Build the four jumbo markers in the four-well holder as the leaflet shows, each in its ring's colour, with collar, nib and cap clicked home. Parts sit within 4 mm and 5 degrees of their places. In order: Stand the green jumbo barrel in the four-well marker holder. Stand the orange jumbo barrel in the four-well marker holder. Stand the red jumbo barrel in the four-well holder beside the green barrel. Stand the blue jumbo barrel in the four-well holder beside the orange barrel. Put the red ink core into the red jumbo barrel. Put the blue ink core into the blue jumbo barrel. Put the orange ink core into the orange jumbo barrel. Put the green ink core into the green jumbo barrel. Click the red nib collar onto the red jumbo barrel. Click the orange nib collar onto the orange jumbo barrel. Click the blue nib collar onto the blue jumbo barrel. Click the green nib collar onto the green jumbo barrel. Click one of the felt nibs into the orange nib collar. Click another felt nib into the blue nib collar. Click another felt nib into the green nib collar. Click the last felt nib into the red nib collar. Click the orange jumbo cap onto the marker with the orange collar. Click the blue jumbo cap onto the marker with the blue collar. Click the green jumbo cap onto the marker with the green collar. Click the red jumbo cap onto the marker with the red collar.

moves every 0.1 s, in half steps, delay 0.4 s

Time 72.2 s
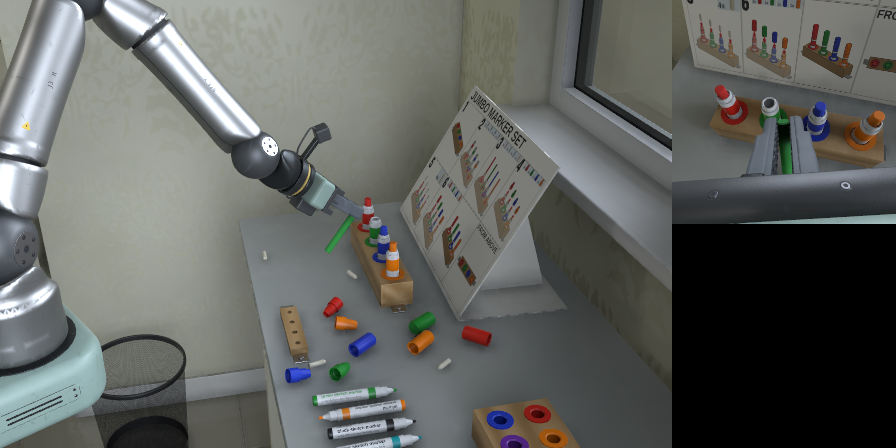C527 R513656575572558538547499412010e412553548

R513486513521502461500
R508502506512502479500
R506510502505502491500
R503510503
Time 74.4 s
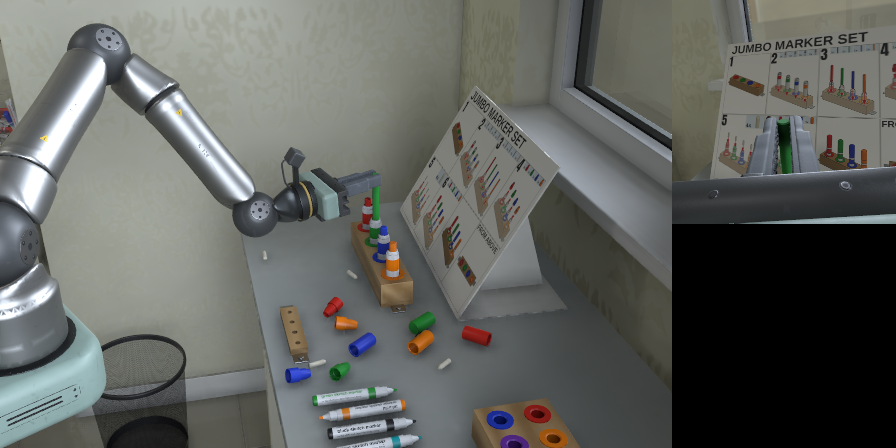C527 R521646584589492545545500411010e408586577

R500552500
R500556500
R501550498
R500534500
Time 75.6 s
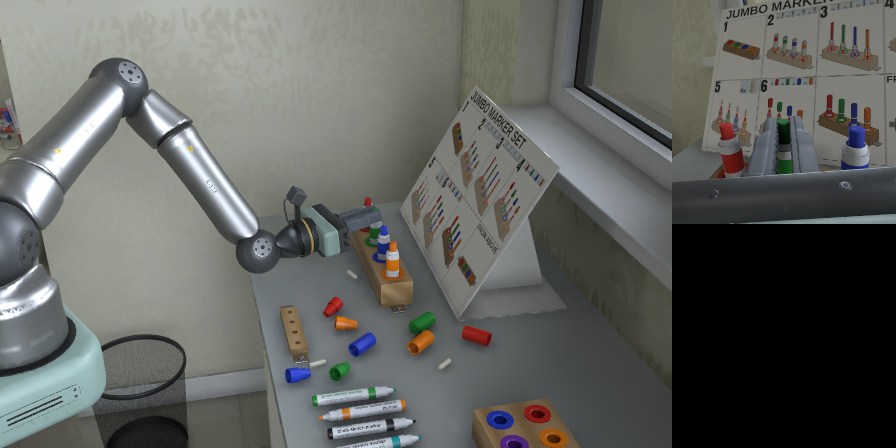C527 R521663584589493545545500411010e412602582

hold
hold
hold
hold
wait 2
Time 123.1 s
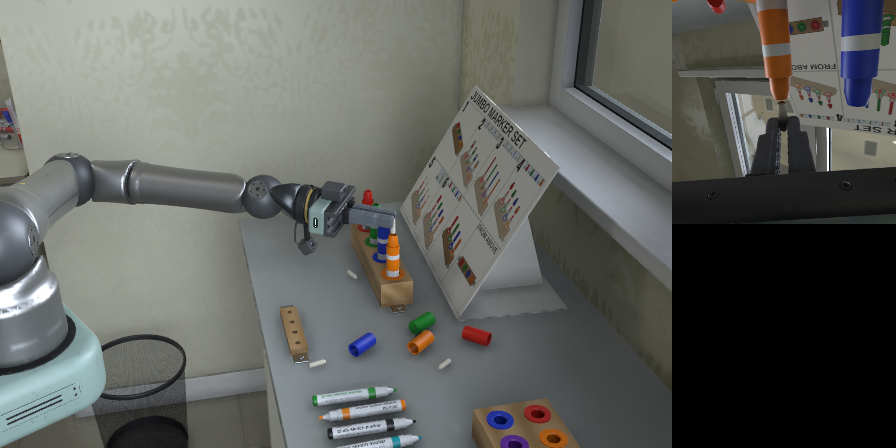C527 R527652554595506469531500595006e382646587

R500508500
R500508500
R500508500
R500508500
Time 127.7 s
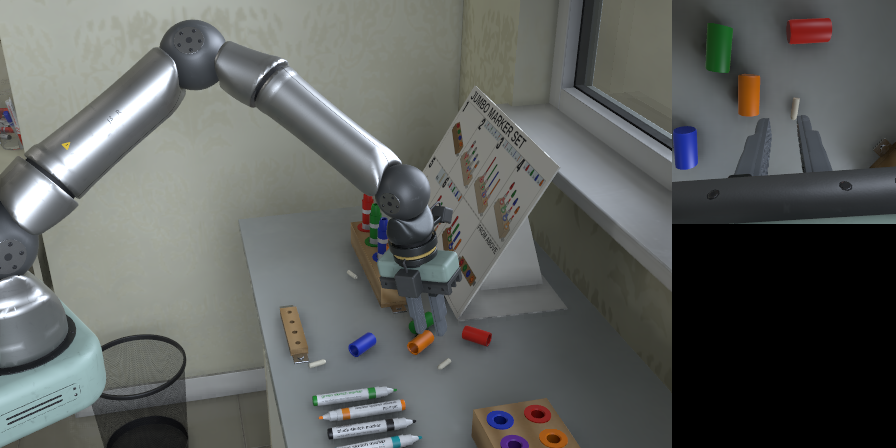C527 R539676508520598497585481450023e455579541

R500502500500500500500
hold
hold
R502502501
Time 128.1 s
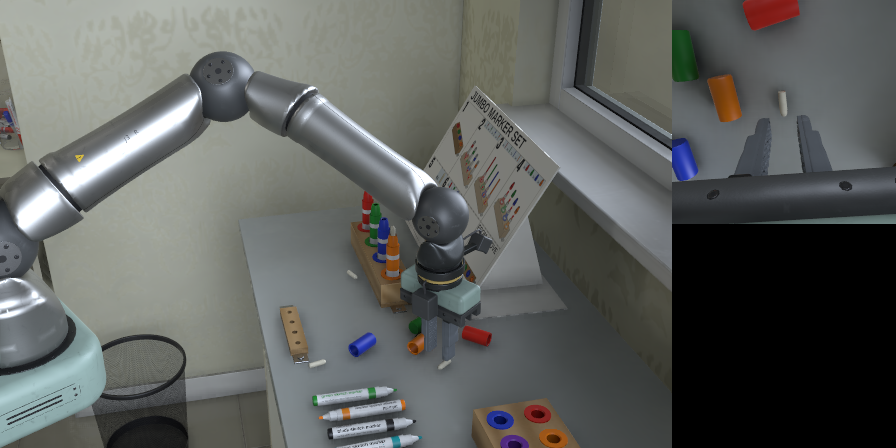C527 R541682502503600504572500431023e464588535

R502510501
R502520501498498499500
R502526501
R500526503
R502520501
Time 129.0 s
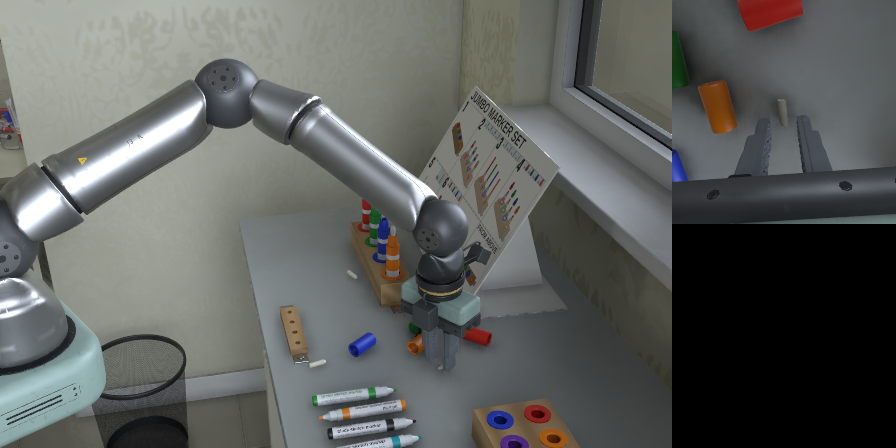C527 R542687502504600503573500431023e465590535

R500500500500500500477
R500500500
hold
hold
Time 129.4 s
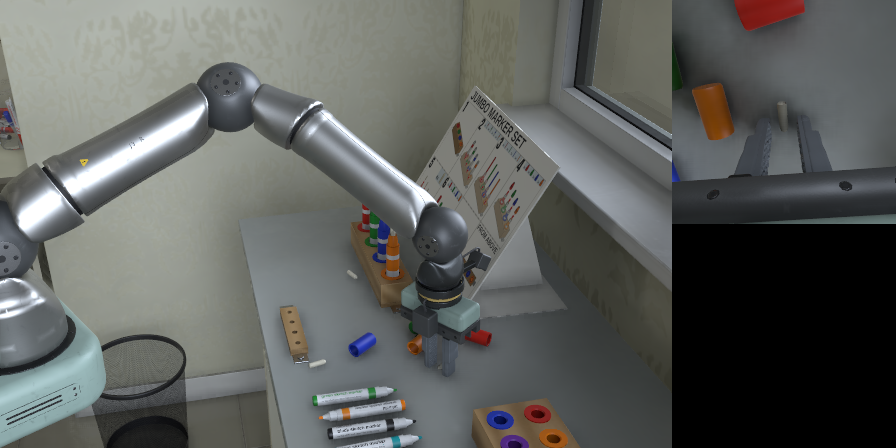C527 R542689502504600503572500431023e466592535

hold
hold
R500486500500498500500
R499470504498494496500
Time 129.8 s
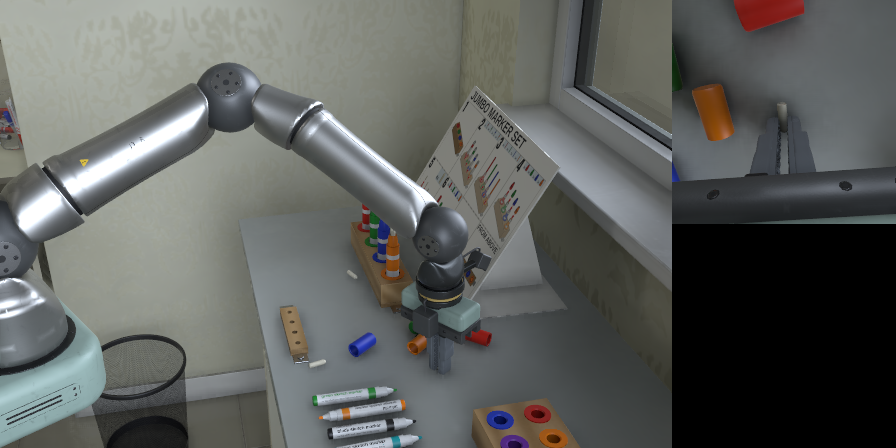C527 R542689502504600503572500431006e466592535

R496444515494482485500
R493424525489468476500
R490422535481454469500
R489432542475448464500
R486436553470448463500
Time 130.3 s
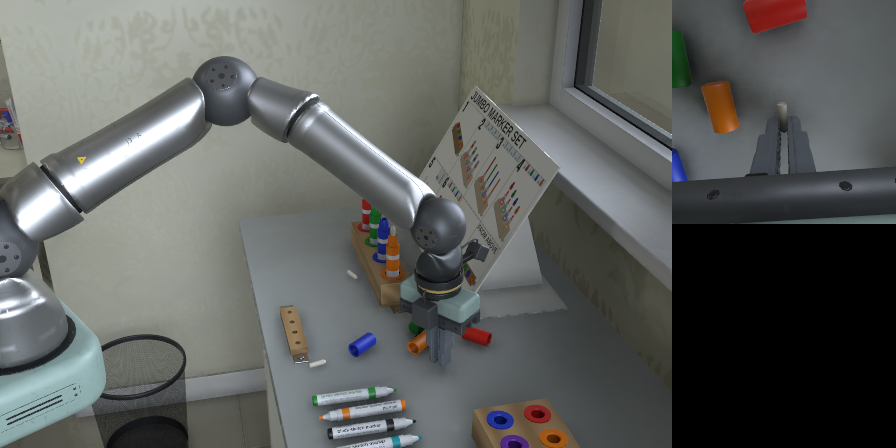C527 R542686503505600503574498433006e464589536

R484440559466450465500
R482446567461450466500
R480452573457452468500
R479456578454456468500
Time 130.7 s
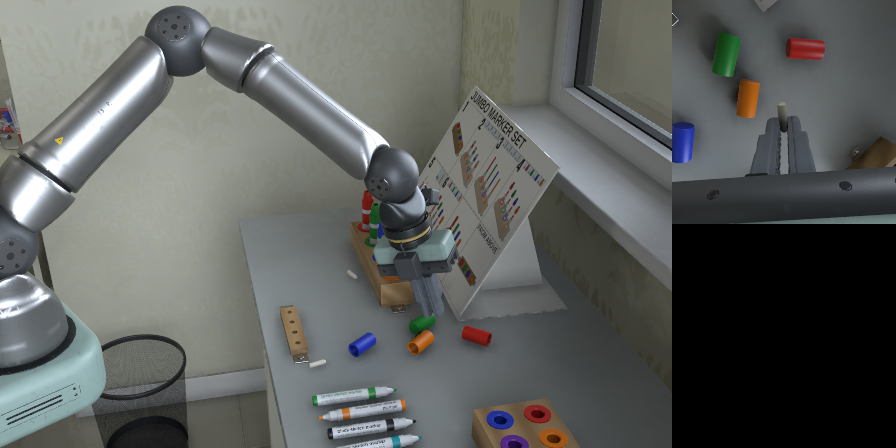C527 R539668512532595494589468467006e448573543

R478464582450458470500
R478470582447462470500
R479476583446466472500
R480482579442470474500
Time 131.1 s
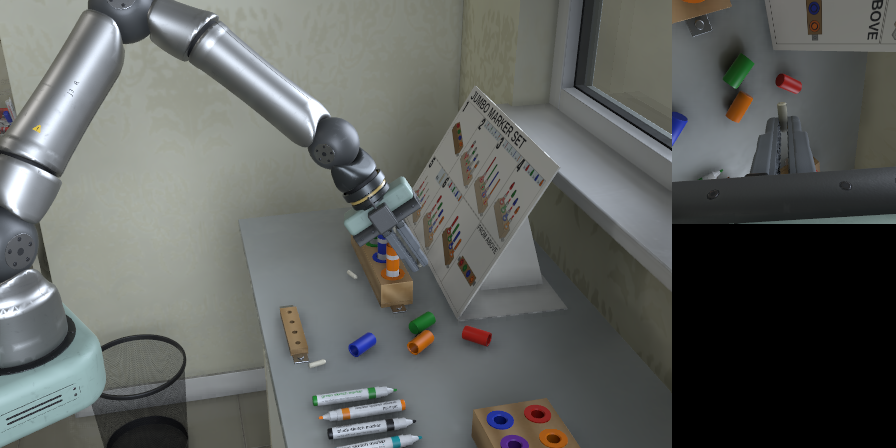C527 R535656527559579484581443515006e428562551

R478488575439474474500
R481492569439478474500
R484496562439482477500
R487502551439486477500
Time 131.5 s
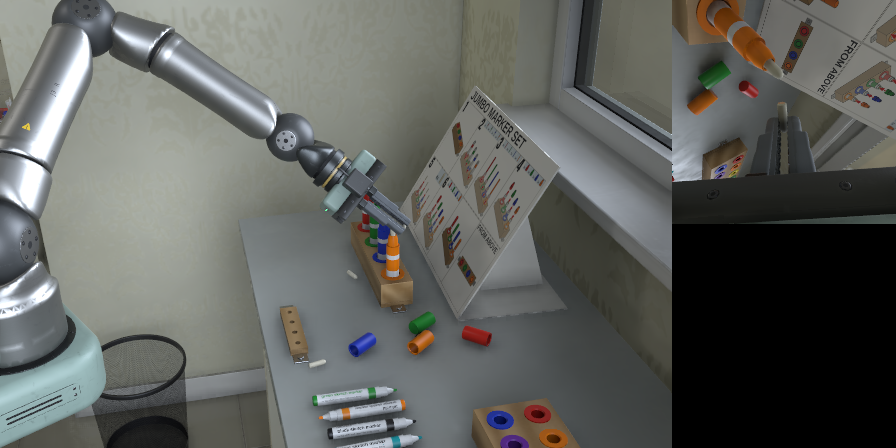C527 R530650546579556477557444559006e407572569

R487506546439490477500
R488512537450494483500
R492516529466498488500
R497516516481498492500
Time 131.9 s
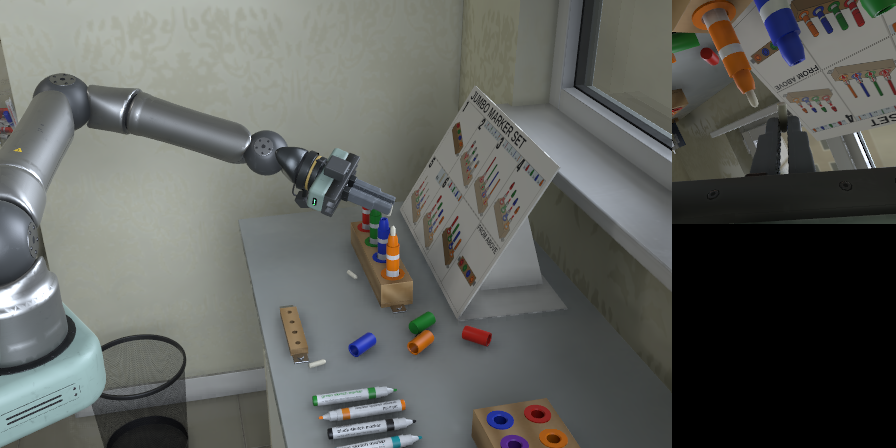C527 R526648561592527471537471588006e386610587

R498512506491500498500
R500506500
hold
hold
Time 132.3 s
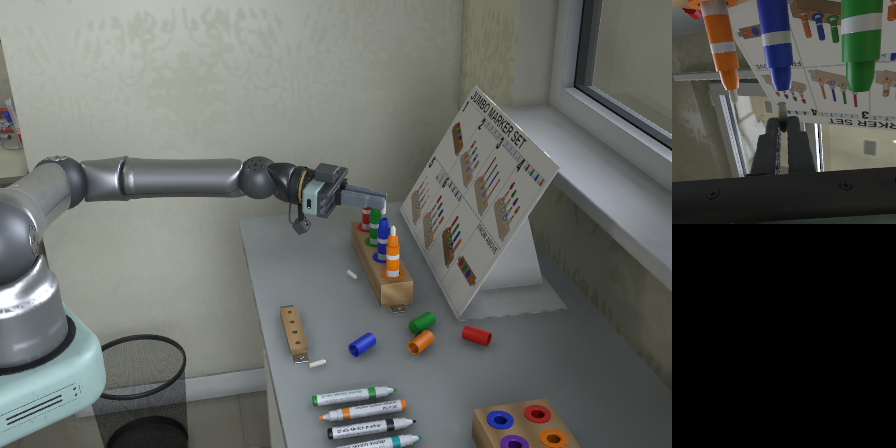C527 R524651568595506469531498595006e377647587

hold
hold
R500502500
R500506500
R499508502
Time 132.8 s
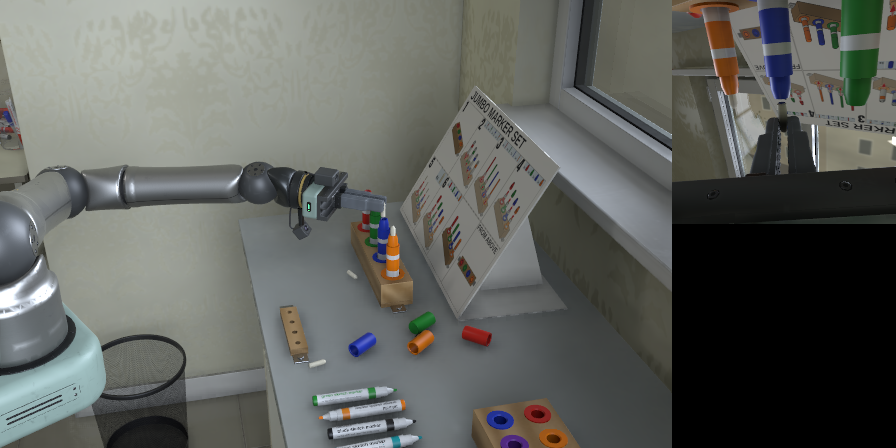C527 R524652569595505469531500595006e377651586

R500508500
R500508500
R500508500
R500508500
R500508500
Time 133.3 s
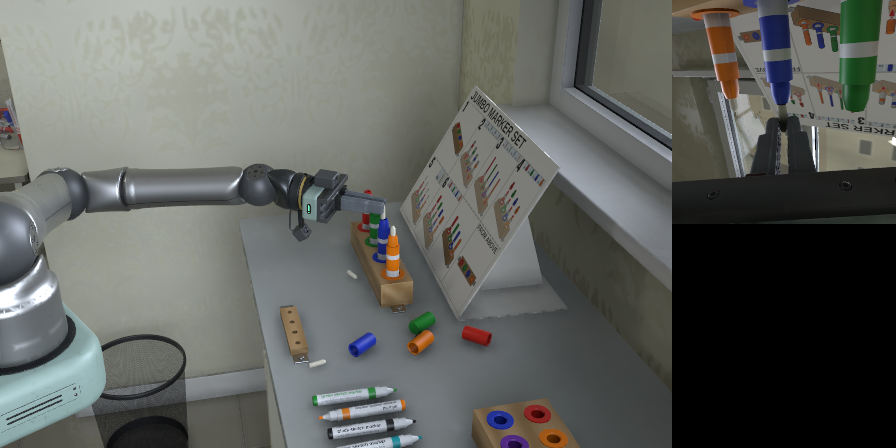C527 R523653569595505469531500595006e377652585

R500508500
R500508500
R500508500
R500510500
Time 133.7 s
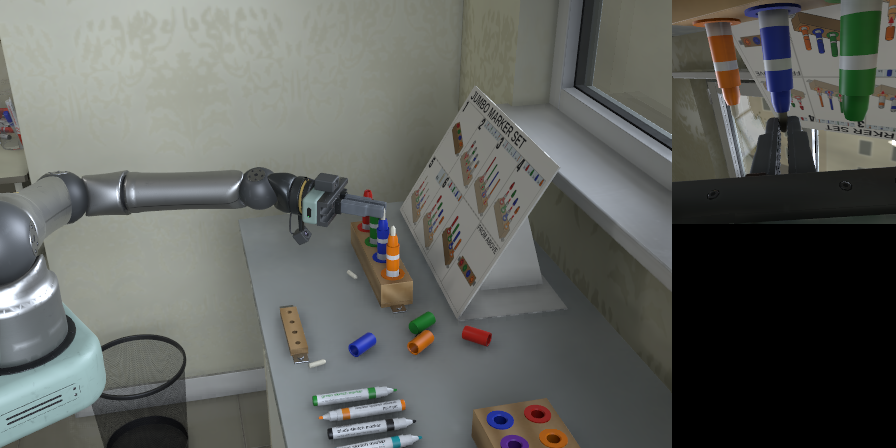C527 R523655569595505469531500595006e377654585

R500512500
R500516500502500501500
R501518498
R502500501500500503500
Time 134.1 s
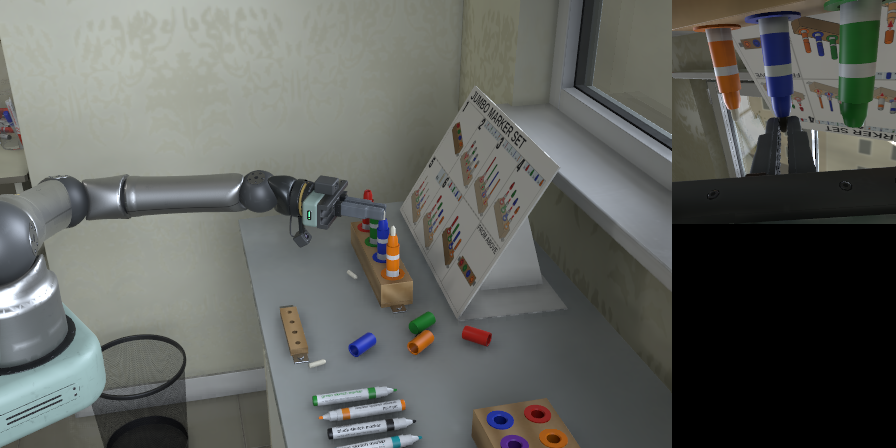C527 R523656569595504469531500595006e377655584

hold
hold
hold
hold
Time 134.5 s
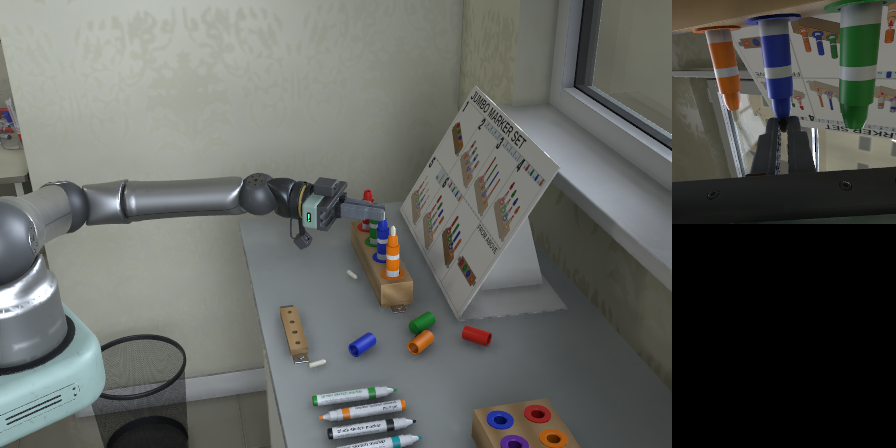C527 R523656569595503469531499595006e377658584

hold
R500502500502500501517
hold
hold
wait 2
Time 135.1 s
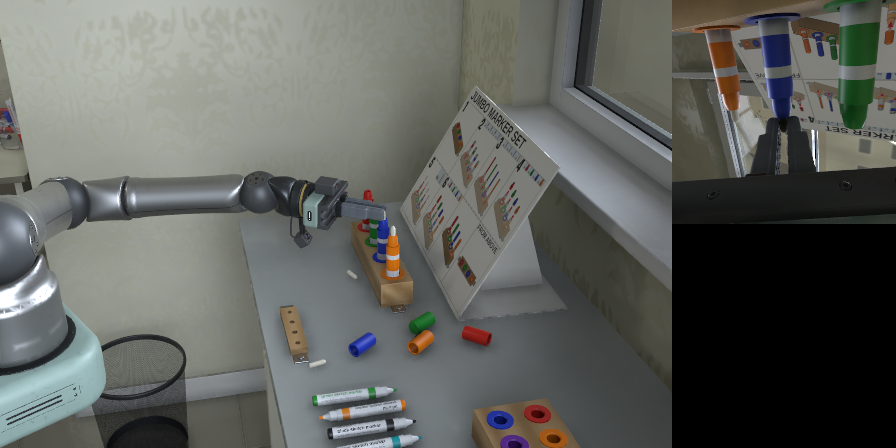C527 R524656569595504469531500595006e377656584

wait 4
R500500497
hold
hold
R499498502
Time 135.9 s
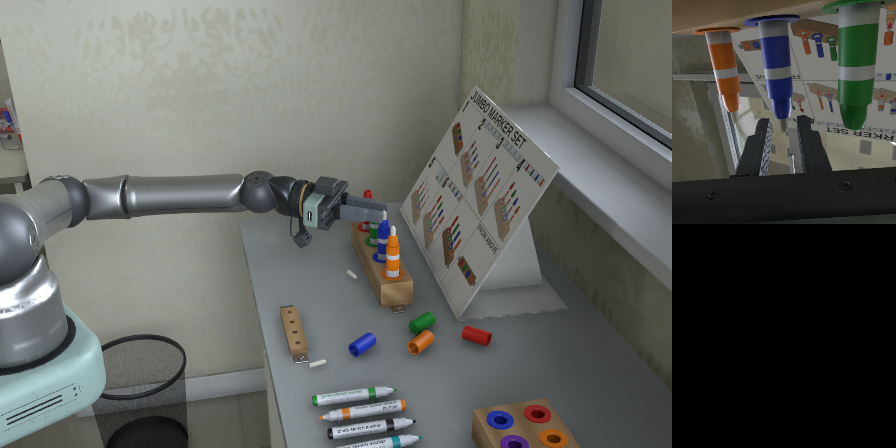C527 R524656569595505469531499595023e377655584

R496496502
R493494499504500501500
R486494492521502506500
R480496484540504511500
R479500475554510515500
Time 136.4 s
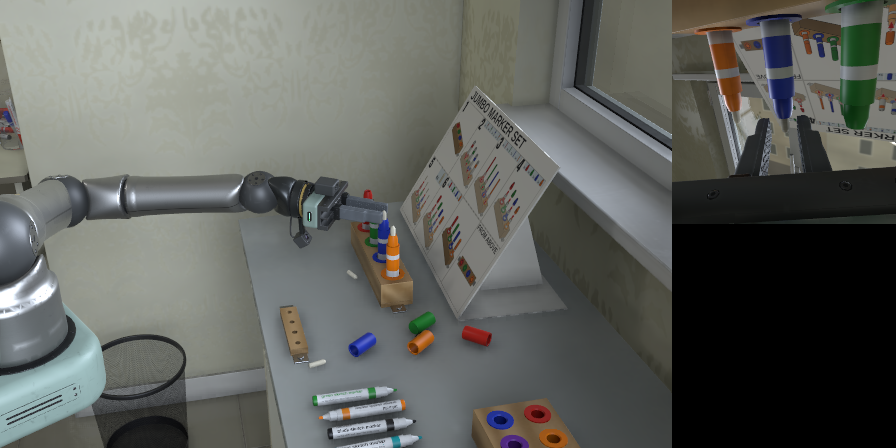C527 R523656569595505469531499595023e377655584

R479506468562514519500
R478512460565518521500
R478514454563522520500
R478518447562528522500
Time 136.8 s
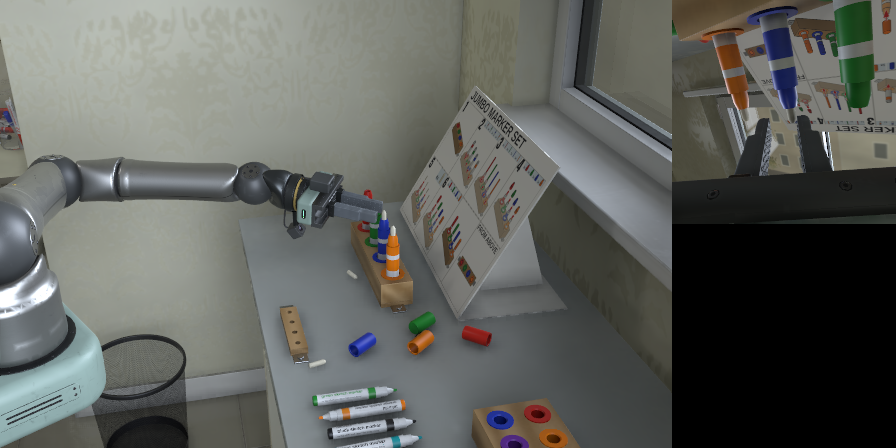C527 R520655567594514469533486593023e375643587

R478520441559532522500
R477522436558534521500
R476526434557538522500
R475528432552542524500
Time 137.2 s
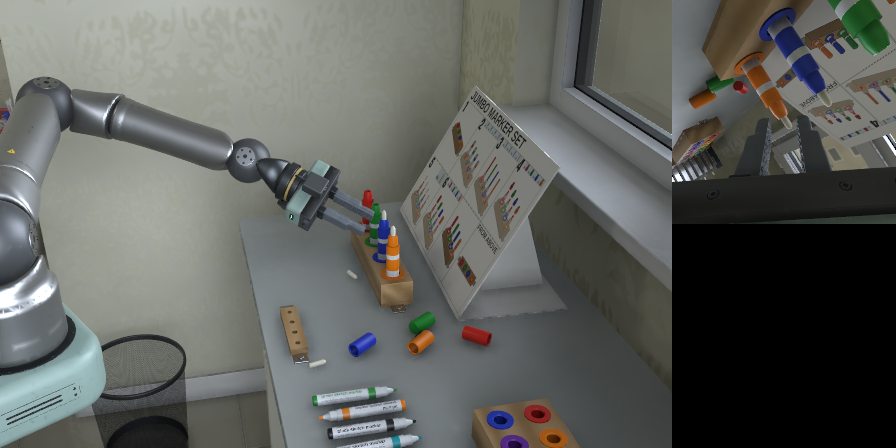C527 R516657558586542470549450571023e379607586

R477528430548544523500
R478528431544548525500
R478530431543550527500
R478530434540552527500
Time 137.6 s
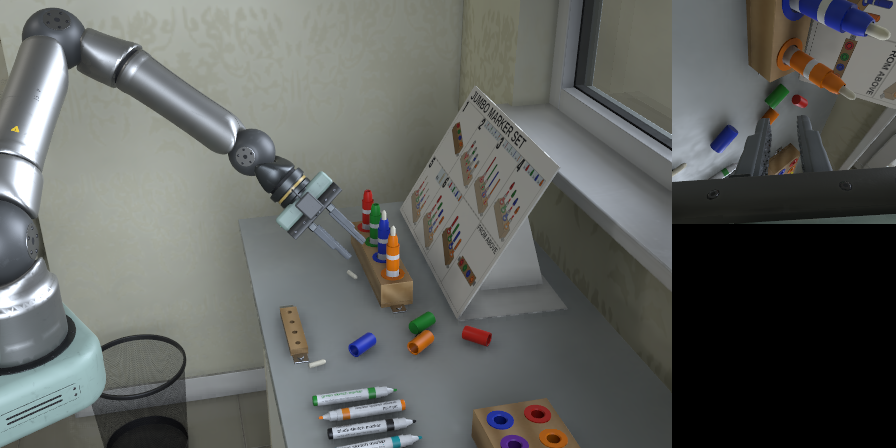C527 R510662544569568475572437528023e393577574

R480530435536556529500
R481528444530556529500
R483526448525558530500
R486524453521558532500
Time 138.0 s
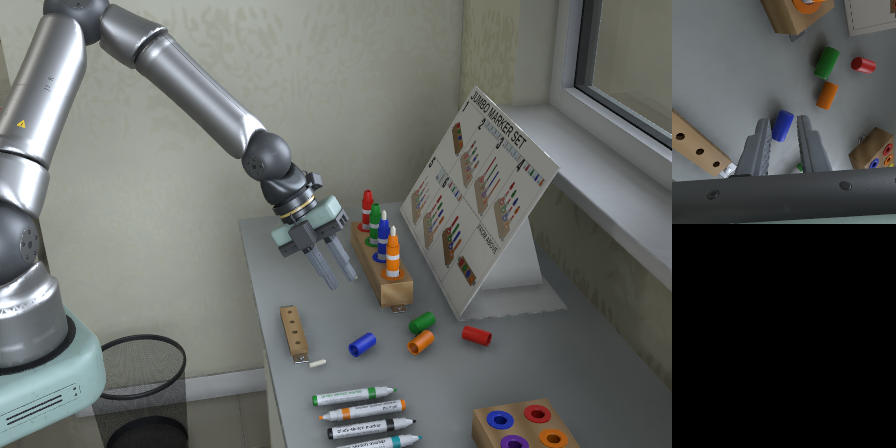C527 R505669529547587481584450478023e408566563

R487524459518556532500
R488524464513546526500
R490522474508534519500
R494516485504518511500
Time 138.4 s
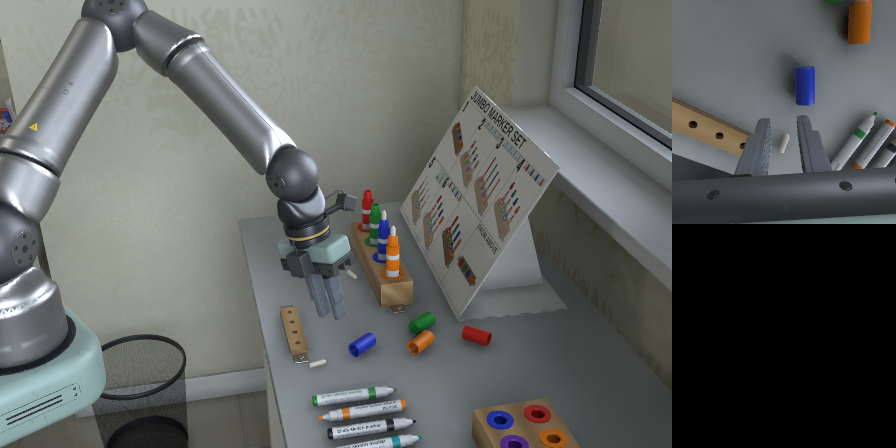C527 R501674517523597489575475438023e423569560

R498510493
hold
hold
hold
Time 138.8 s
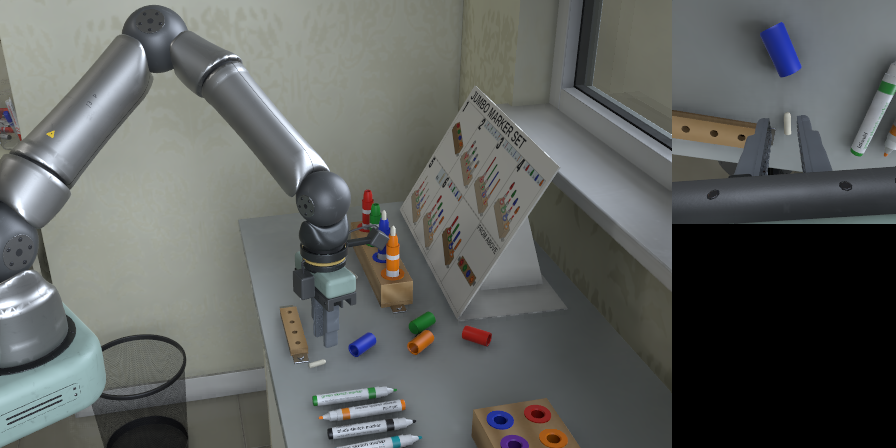C527 R498680508497600497545499411023e438576557

R500512500
R500524500
R498526499
R498524499
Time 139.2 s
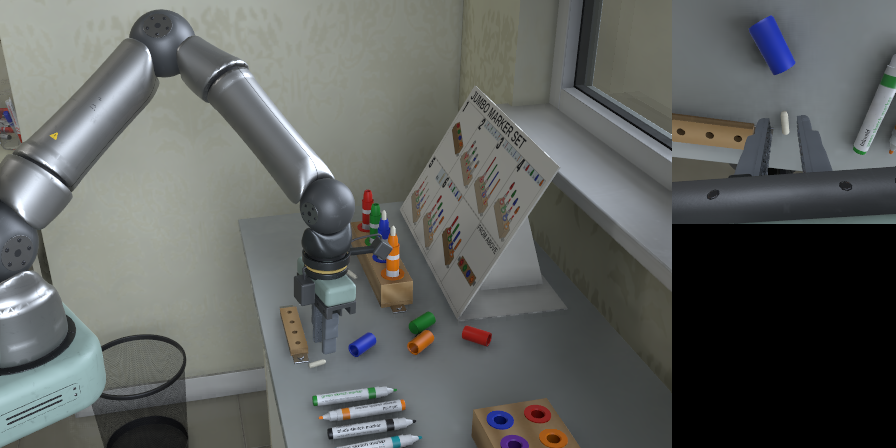C527 R498682507495600498543500410023e439577556

R500520500e508518506
R501516498e507516508
R500508500e503506503
R500504500e503504500
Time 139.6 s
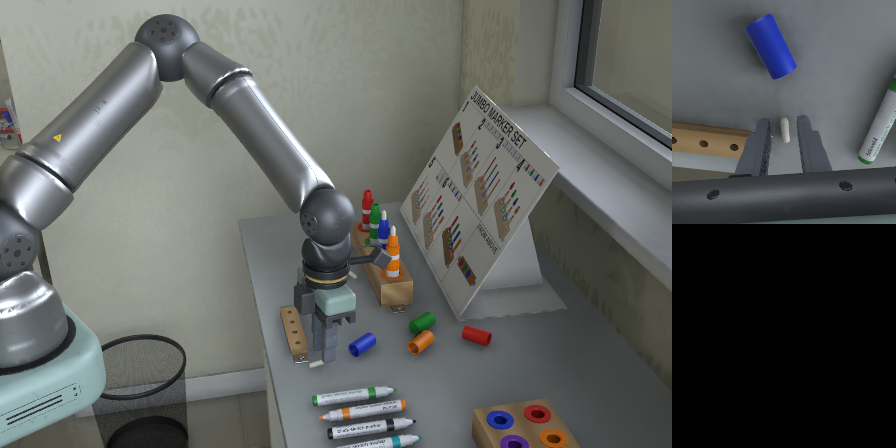C527 R498686507495600498544500410023e441579556

R500502500
hold
R500500500500500500477
R500500500
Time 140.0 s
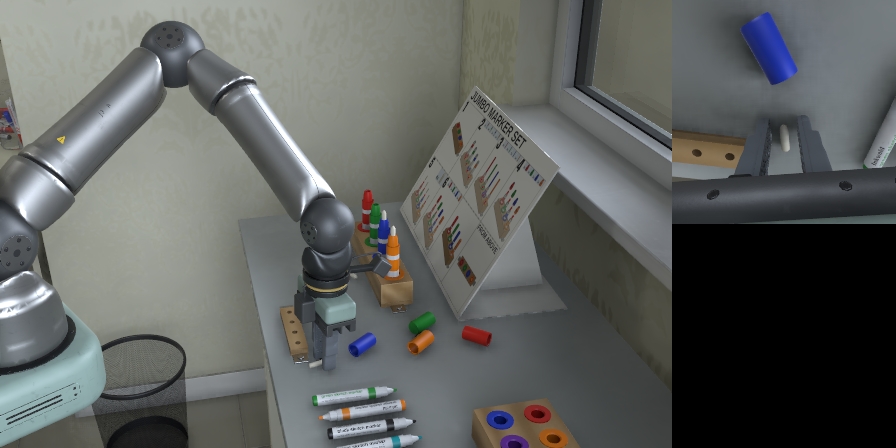C527 R498689507495600498544500410023e442581557

hold
hold
hold
hold
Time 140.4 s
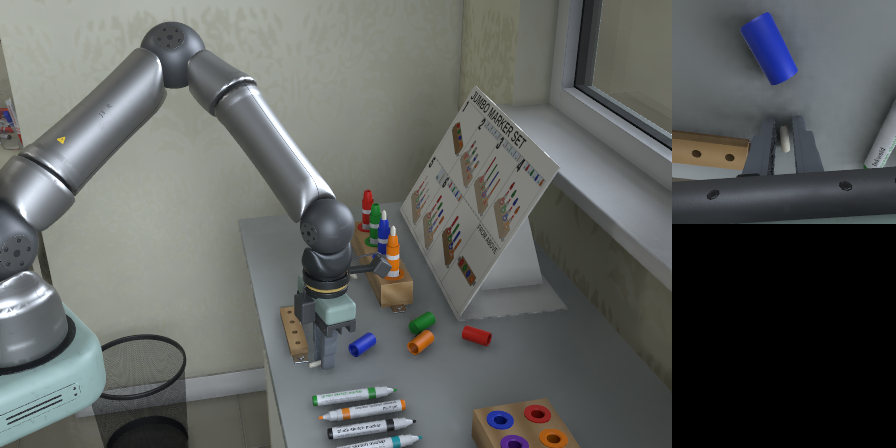C527 R498689507495600498544500410006e442582557

R500494500
R502484504503500497500
R507468521511498486500
R512454540523494475500
R519444566533490462500
R525438587540488453500
R528438599539490452500e448426453
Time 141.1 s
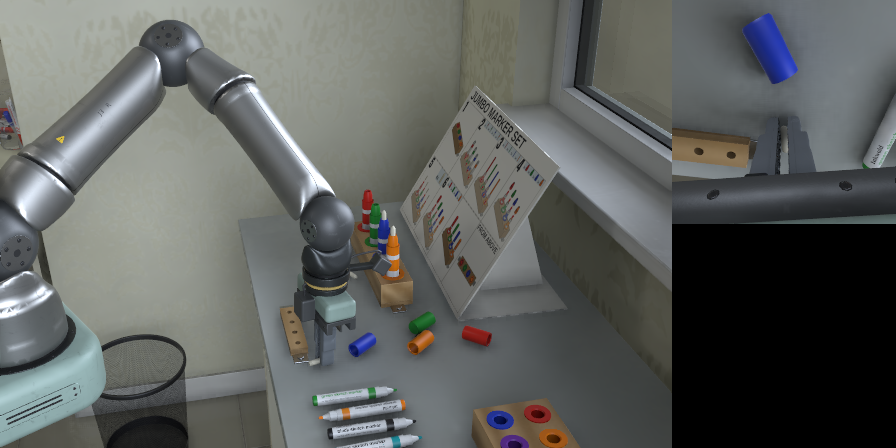C527 R498688507496600499544500410006e441580557

R531442605535492453500e454454474
R532446610532492457500e463474491
R532446607531492458500e471490510
R532448610529494457500e477508528
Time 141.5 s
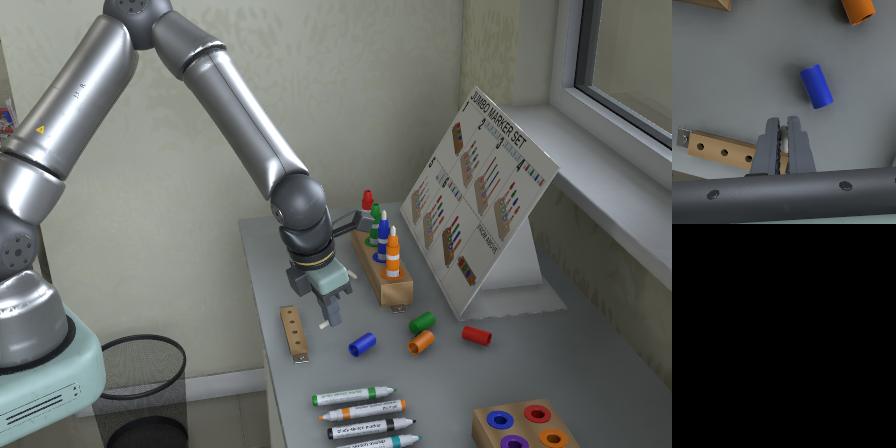C527 R502676521523595522551508414006e432562547

R534454612531494455500e481524543
R534456612533496452500e489544558
R532460610533496449500
R530468601534496445500
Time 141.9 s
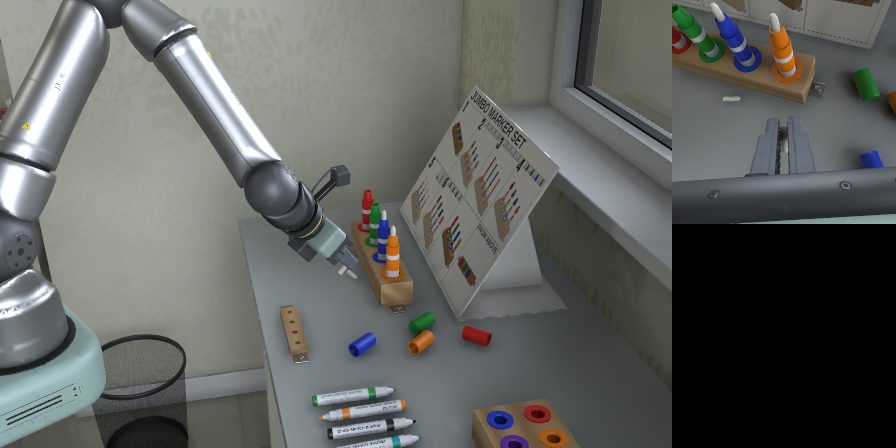C527 R509663545549574546559510420006e423555545

R525478587534498445500
R518492558524500460500
R508502532513500480500
R504506514506498492500
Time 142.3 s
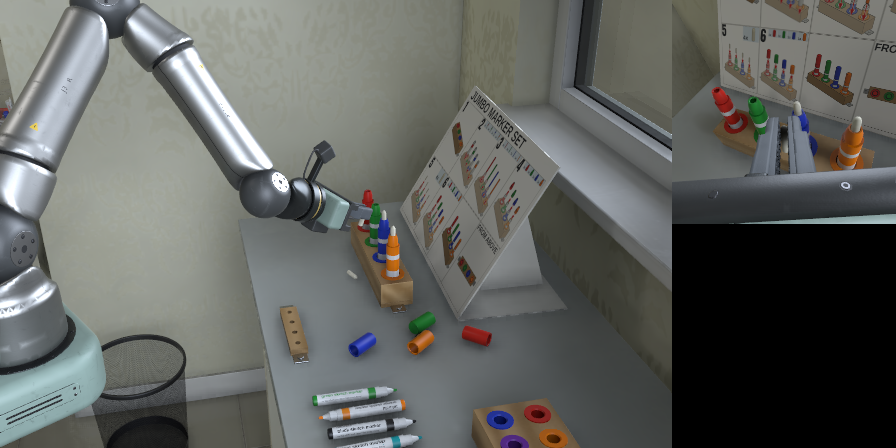C527 R516653570568540561565506424006e420563556

R502508507
hold
R500502500500500500500
hold
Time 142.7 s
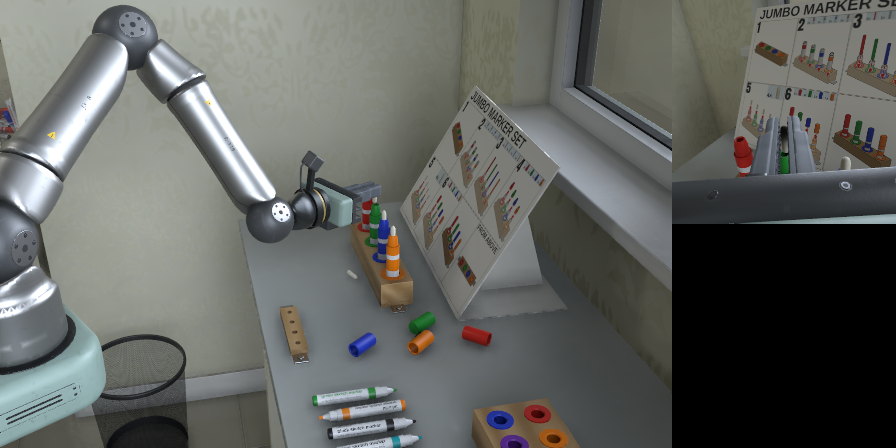C527 R520651583575507566566500425006e422578568

hold
hold
R498504499
R498506499
R500506500
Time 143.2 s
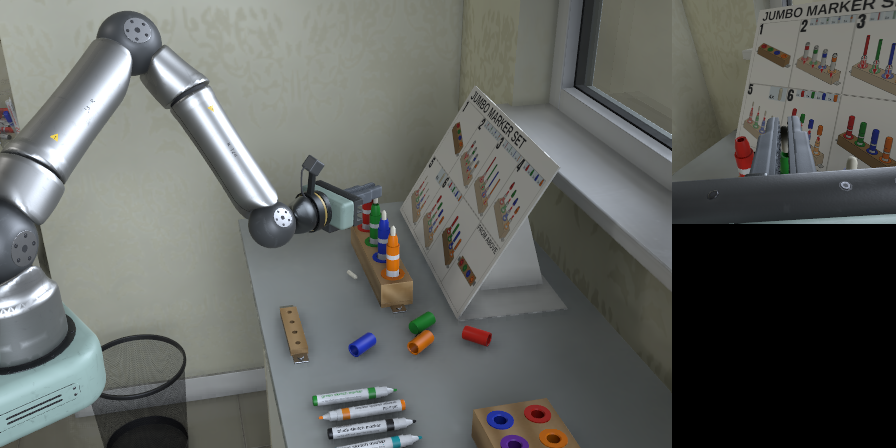C527 R521652584574506567567500426006e423580568

R500506500
R500508500
R500510500
R500508500
R500506500
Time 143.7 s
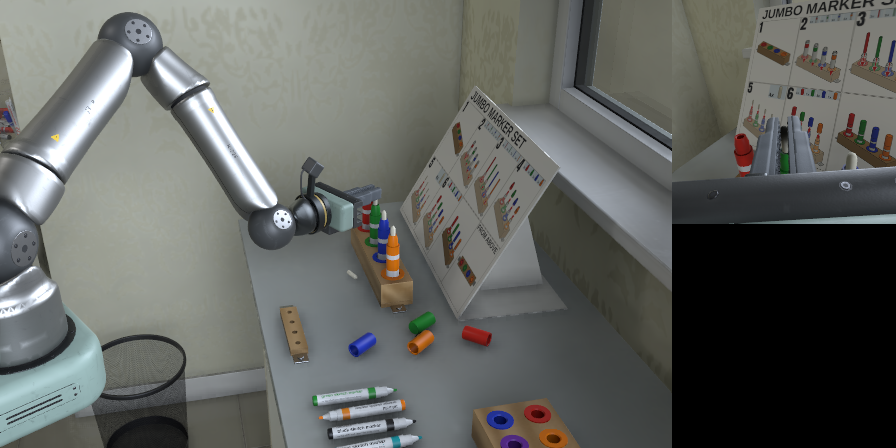C527 R520652584574506567567500426006e423580569

R500508500
R500508500
R500508500
R500512500
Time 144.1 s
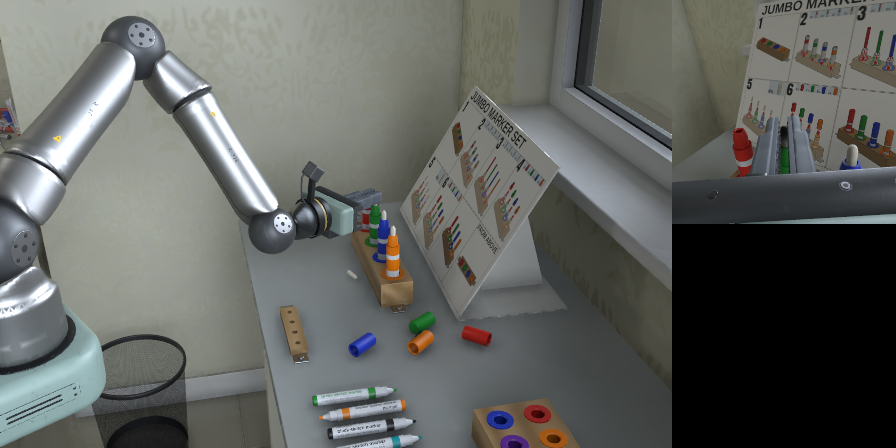C527 R520655584574506567567500426006e424582569

R500514500
R500516500
R500520500
R502502501499500502500
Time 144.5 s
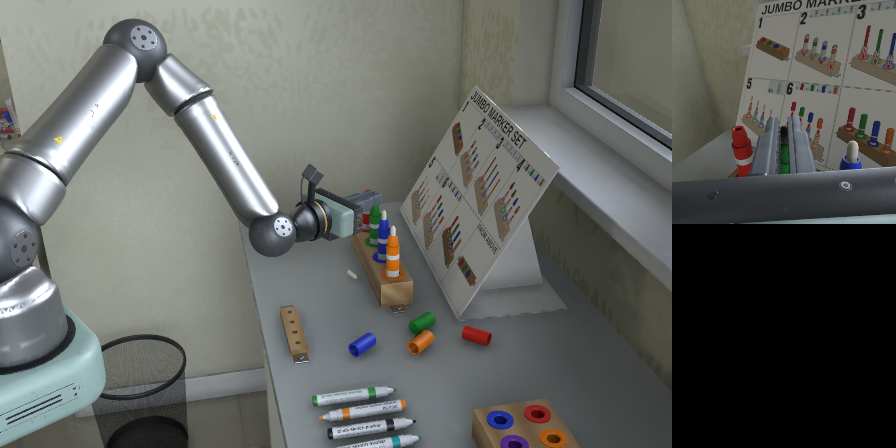C527 R521655584574505567567500426006e425583570

R500502500
hold
hold
hold
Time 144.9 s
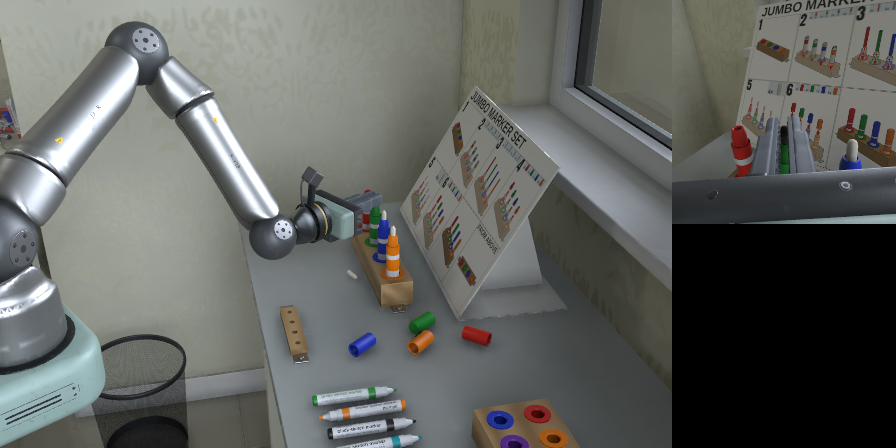C527 R521656584574503567567500426007e425584570

R499502502
R499502502499500502517
R498502499497500503500
hold
R500500500
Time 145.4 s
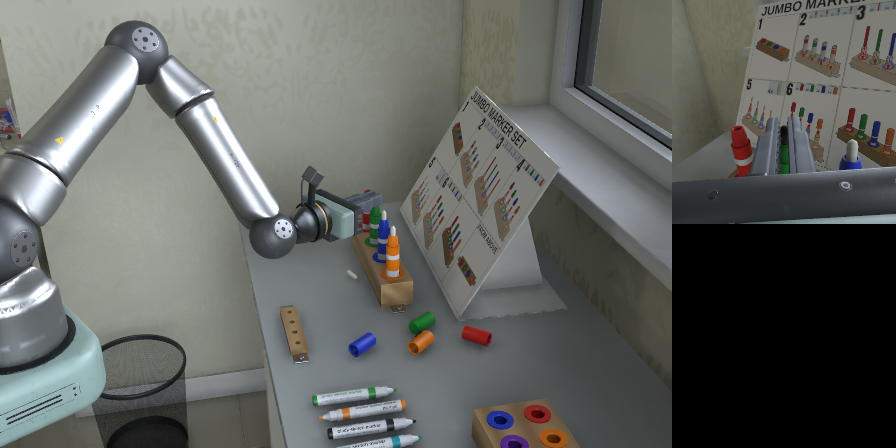C527 R521655584574504567567500426006e425584570

hold
hold
R495496496
R491494492496500505500
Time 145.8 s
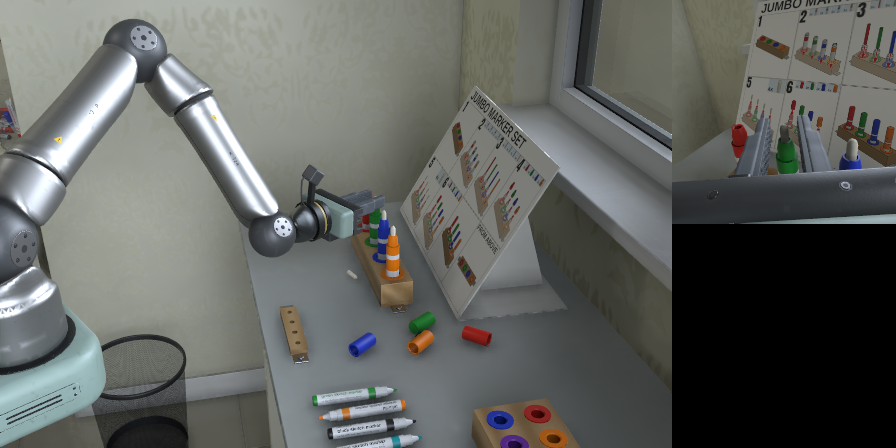C527 R520656584574505567567500426023e424583570

R486496486485500519500
R483502483474502536500
R481514479467504548500
R478528480460504553500
R481536479462504551500
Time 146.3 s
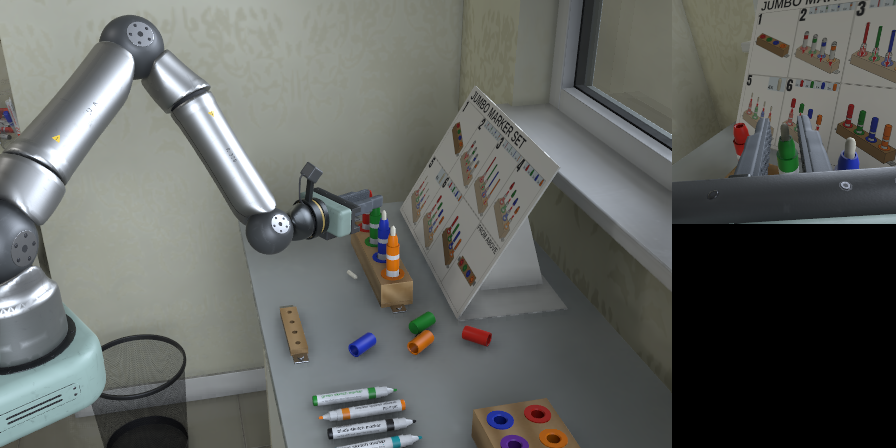C527 R519655583574510567567500426023e423581569

R483538479465504547519
R487538482469504539500
R490532487474502533500
R492528491479502527500
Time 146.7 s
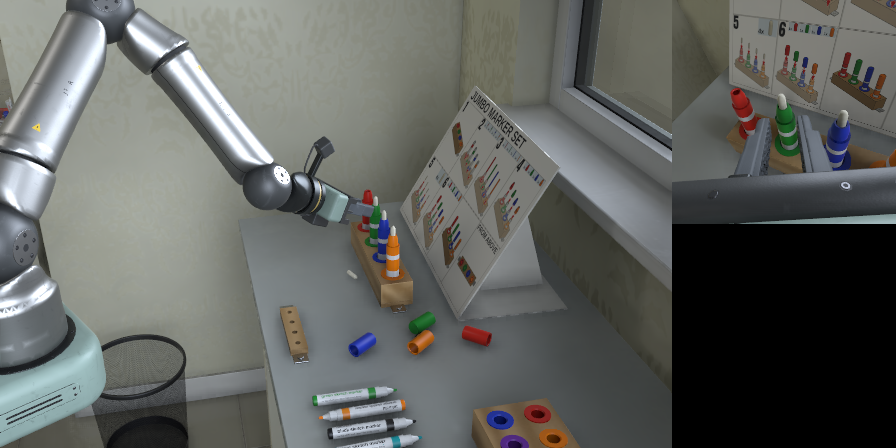C527 R515658579566546559565504424023e417565560

R492524491481502523500
R492524494481502523500
R493528492480504525500
R491534492476504530500
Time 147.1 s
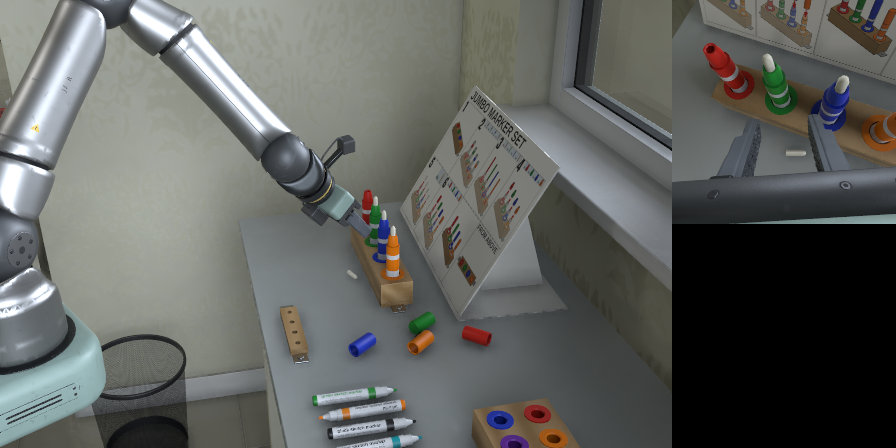C527 R512667575547578541561505421042e421556548

R489536491470504535500
R492536488467506538500
R493534489470506535500
R496528492481504521500
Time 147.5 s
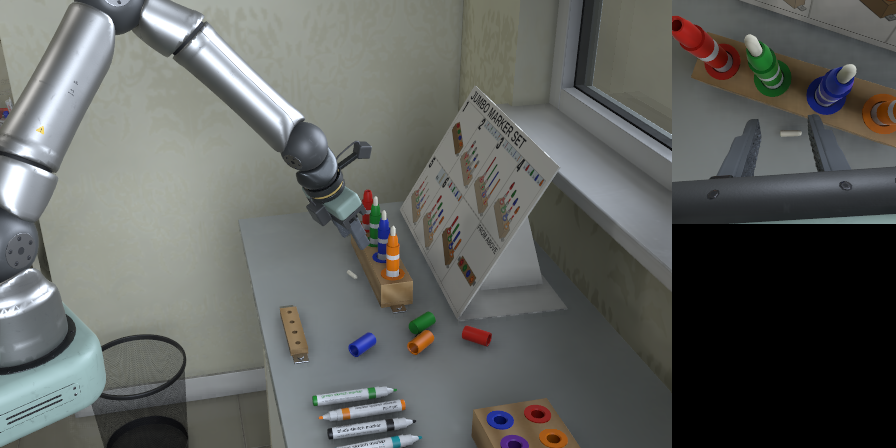C527 R511672574535589530558505419042e424559549

R498520496491502508500
hold
hold
hold
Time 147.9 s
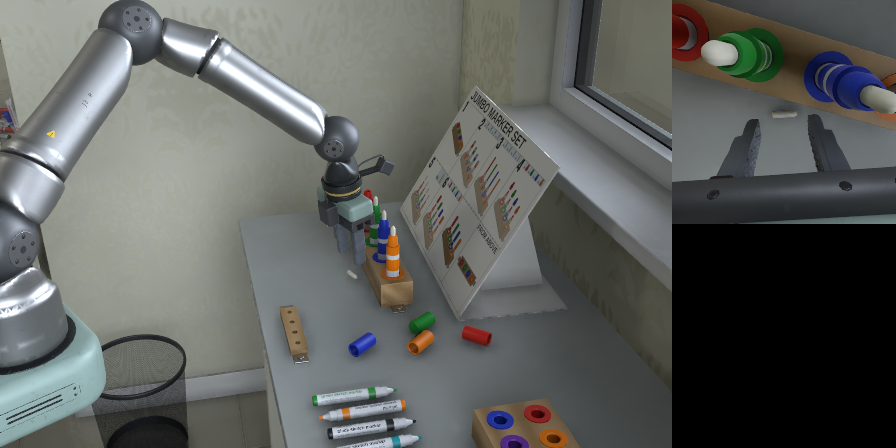C527 R509680572508600505554500416042e426574563

hold
R500512503
R502524504502500501500
R503528503
R502524501
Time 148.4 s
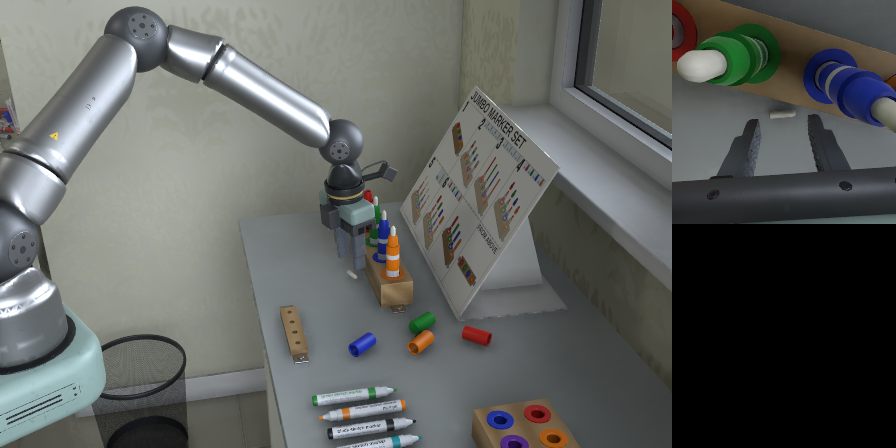C527 R509682571506600503554499416042e427577565

R499520502
R500514500
R500508500
R502504501
